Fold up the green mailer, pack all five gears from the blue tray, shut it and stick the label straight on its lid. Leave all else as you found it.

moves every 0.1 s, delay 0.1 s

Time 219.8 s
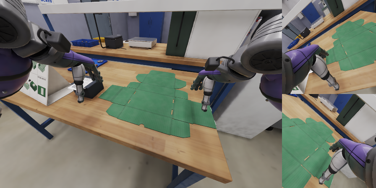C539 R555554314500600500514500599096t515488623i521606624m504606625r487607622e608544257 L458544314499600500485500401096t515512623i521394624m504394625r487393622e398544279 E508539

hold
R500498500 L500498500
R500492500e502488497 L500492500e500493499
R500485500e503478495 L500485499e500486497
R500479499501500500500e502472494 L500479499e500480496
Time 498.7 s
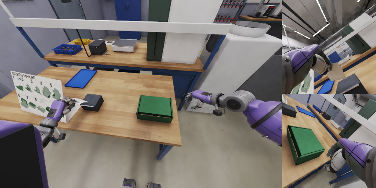C547 R574610331492598516455483588031t515524624i521570625m504570625r488570621e620556236 L402606333512553584492585447000t514458622i517449623m506455563r490456556e397577211 E507547

hold
hold
hold
hold
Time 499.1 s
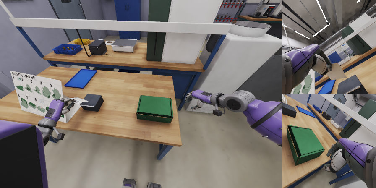C547 R574610331492598515455483588031t515524624i521570625m504570625r488570621e620556236 L402606333512553584493585447000t514458622i517449623m506455563r490456556e397578211 E507547

L499500499t507485494i502513494
hold
hold
hold
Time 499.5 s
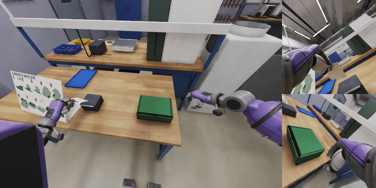C547 R574610331492598515455483588031t515524624i521570625m504570625r488570621e620556236 L402606333512553584493585448000t515458622i517449623m506455563r490456556e397577211 E507547

hold
Le492492503
Le486485504
Le483482508
Le484482508
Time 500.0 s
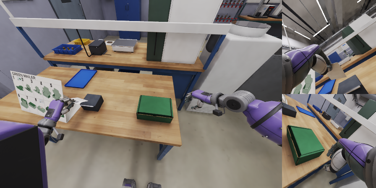C547 R574610331492598515455483588031t515524624i521570625m504570625r488570621e620556236 L402606332512553584493585448000t515458622i517449623m506455563r490456556e392572212 E507547

Le484481510
Lt508485493e483478512
L500499501e483477515
L501500501e485478516
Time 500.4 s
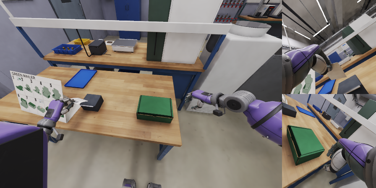C547 R574610331492598516455482588031t515524624i521570625m504570625r488570621e620555236 L402605332513553584493585448000t515458622i517449623m506455563r490456556e385563217 E507547

L509500501e493490510
L520499502e503506500
L533499503e512521493
L543499504500499499500e519530491
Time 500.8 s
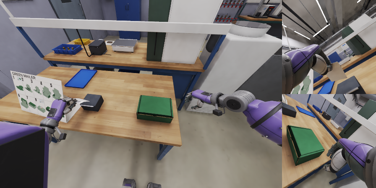C547 R574611331492598515455483588031t515524624i521570625m504570625r488570621e620556236 L410605333512553584493585447000t516458622i517449623m506455563r490456556e385564219 E507547

L547499504500499497500e526537491
L549498504500499496500e532540490
L547501503499499496500e537540491
L548498504499500496500e545541493
